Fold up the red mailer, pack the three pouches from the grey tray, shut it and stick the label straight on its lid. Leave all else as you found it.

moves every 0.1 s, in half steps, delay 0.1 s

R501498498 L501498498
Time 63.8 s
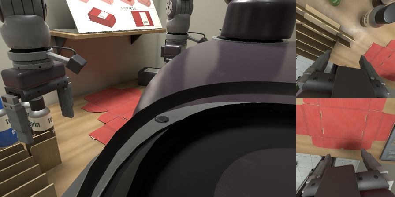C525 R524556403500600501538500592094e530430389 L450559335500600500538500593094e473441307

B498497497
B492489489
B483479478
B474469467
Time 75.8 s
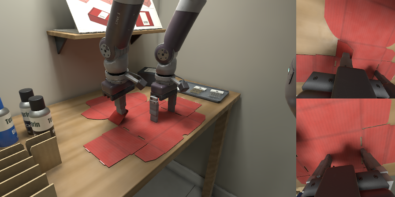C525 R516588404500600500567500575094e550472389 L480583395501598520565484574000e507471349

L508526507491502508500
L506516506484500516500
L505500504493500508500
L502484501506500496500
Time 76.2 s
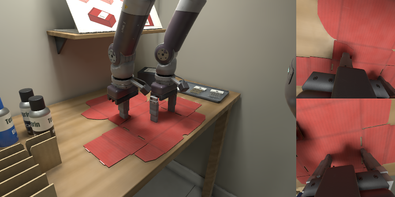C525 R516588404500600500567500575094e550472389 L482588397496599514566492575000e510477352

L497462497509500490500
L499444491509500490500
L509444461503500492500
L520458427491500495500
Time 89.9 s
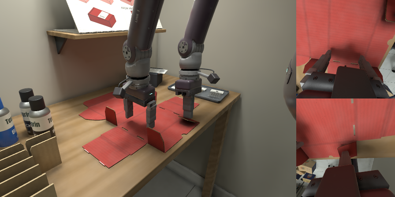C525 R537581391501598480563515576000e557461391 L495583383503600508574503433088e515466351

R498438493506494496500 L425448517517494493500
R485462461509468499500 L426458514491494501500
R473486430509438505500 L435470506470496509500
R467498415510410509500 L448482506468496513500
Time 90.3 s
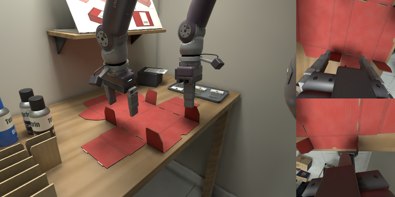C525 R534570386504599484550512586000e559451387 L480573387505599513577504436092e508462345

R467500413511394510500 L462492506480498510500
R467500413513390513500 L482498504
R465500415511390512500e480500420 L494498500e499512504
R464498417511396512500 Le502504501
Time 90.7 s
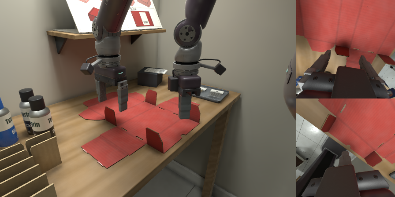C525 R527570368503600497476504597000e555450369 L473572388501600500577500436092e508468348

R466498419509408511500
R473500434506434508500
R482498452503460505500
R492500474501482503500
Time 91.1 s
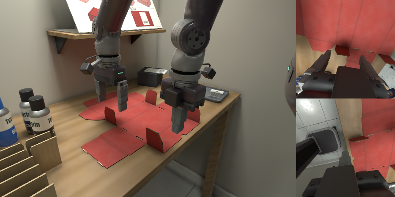C525 R520570352497600504426495567000e553451354 L473572388500600500577500436092e508468348

hold
hold
hold
hold
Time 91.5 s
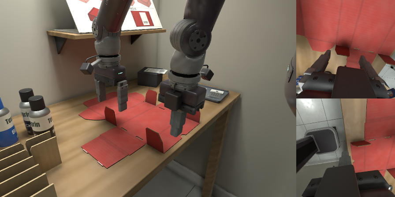C525 R519570350496600504423495564000e553451351 L473572388500600500577500436092e508468348

hold
R504498501 L504498499
R504496501
L504498499
hold
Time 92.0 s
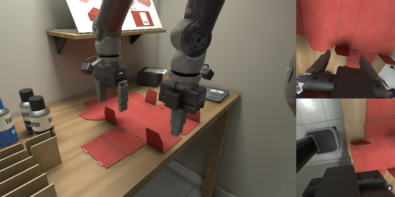C525 R520570350496600504423495564000e553451352 L474572388500600500577500436092e508468348

hold
hold
R489534494500504500500 L494526498500502500500
R478566491500506500500 L491552497500506500500
R481570494 L493558496
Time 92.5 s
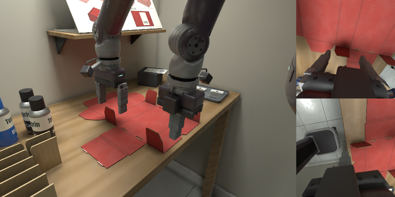C525 R518575350496600504424495565000e552454351 L473576387500600500576500435092e507470348

R489550503 L501546496
R491524510 L514522490
R487498515 L522498484
R487482513 L522482484
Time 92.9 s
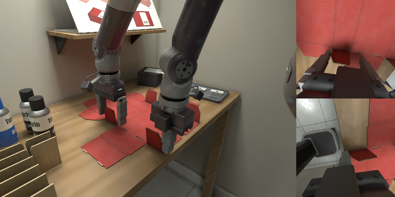C525 R514584351497600504425495566000e548464351 L473584386500600500575500434092e506477348

R488476511 L520474485497500497500
R486472512503502505500 L521472482492500493500
R482472515508502507500 L525472477490500491500
R477472520513500511500 L532474473489500488500
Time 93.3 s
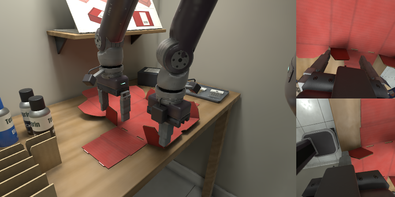C525 R512579353495600506425493566000e548461353 L477577383502600499576498434093e508469347

R474476521516500514500 L536478468488500486500
R474482523522500516500 L538486466486502485500
R473488525527502520500 L537494466487500487500
R473492525527502520500 L536504468490500491500
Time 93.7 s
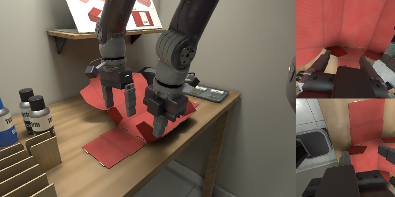C525 R508575357487598518427478564000e550459351 L482572379508599494575490434093e508465346

R475494525527502520500 L536510468
R476496522523502518500 L535516470
R482498517520502515500 L532522473
R488500511513502511500 L523528480501500503500
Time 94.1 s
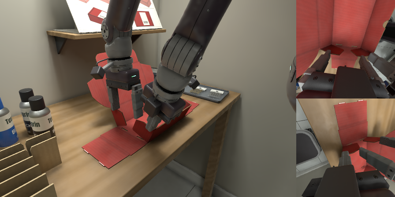C525 R503573361475590535432458560000e553462348 L487572374509599493575489435092e510460345

R491500508 L514532488508500509500
L509530492504500506500
L504528495498502499497
R497496503 L501526498497500497500
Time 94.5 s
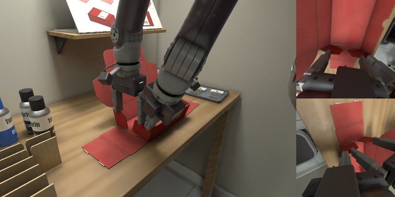C525 R502572362473588539434454559000e554464346 L489573372501600500576499434092e512457344

R503490499 L500528500497500497490
R511480497 L500530500499500497500
R523472493 L497530501500500500491
R516480495500500500500 L500532500498500499500
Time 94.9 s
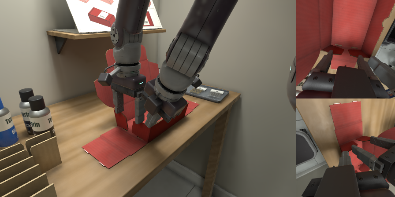C525 R504569361472588539434453559000e555462346 L489574373500600501575500434069e512457344

R504494501 L500528500498500499500
L503528499
hold
hold
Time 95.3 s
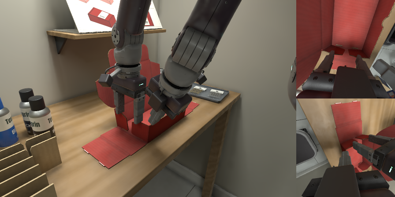C525 R505568361472588539434453559000e557459346 L488574373499600502575502434069e512457344

L503528497497500497497
hold
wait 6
R495502503
hold
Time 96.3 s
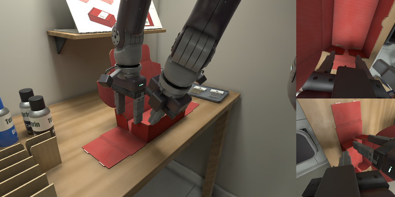C525 R505568361472588539434453559000e557459346 L489575373499600502575502434065e512457344

hold
R497500503
hold
L503528499497500497494
L503528497
L505528497495500496488
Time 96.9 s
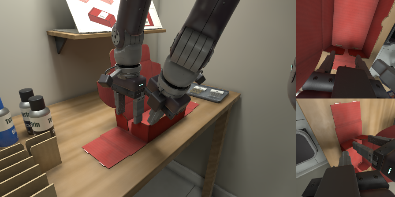C525 R505568361472588539434453559000e556459346 L489575373499600502575502434065e512457344

L505524497
L505522497497500495500
hold
hold
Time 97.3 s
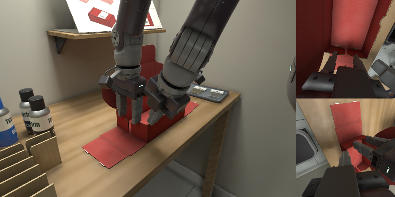C525 R504568361472588539434453559000e556459346 L489575373500600501575500434052e512458344

hold
R520490523501502498500
R543480548499508497500
R565486570494522494500
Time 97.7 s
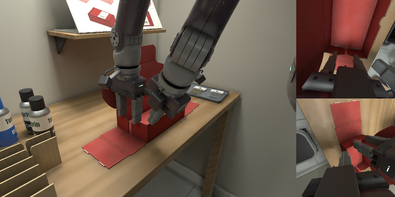C525 R506567363473588539434453559000e557458347 L489575373501600501575500434052e512458344

R580498583490536491500
R581504592491546489500
R576506595491552489500
R566506600490558491500
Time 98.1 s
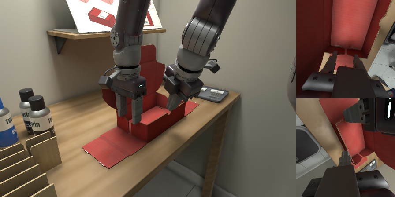C525 R521565379486591539447460575000e560452358 L489575373501600501575500434052e512458344

R560506604489564494500
R552508605487568500500
R543510605485570506500
R539516605484568510500
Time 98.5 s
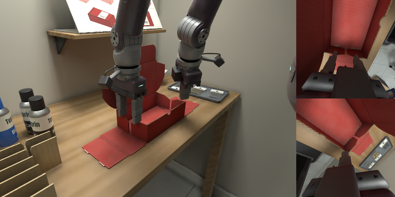C525 R534567401506595532485469594000e560451375 L489575373501600501575500434052e512458344

R537526605482566515500
R534534602482562517500
R531540599481558519500
R530544594482552517500
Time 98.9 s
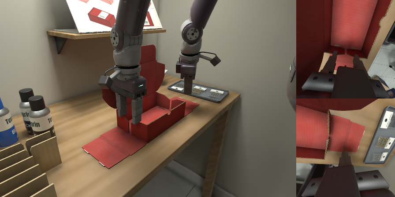C525 R542572422508599515533483593000e564455396 L489575373501600501575500434052e512458344

R526544587485542514500
R522544568491530510500
R515542549494520504500
R508536526497510501500
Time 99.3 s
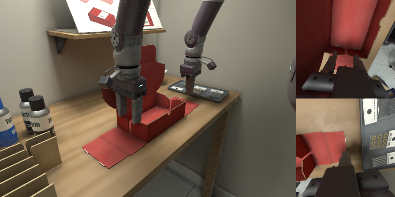C525 R547581440500600501561499579000e571464413 L489575373501600501576500434052e512458344

R501530509500504500500
R500526500
R496520499
R492510493
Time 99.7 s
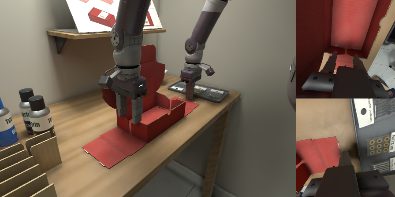C525 R549588444500600500565500576000e572472416 L489575373501600501576500434052e512458344

R486502485
R485502482
R488502486
hold
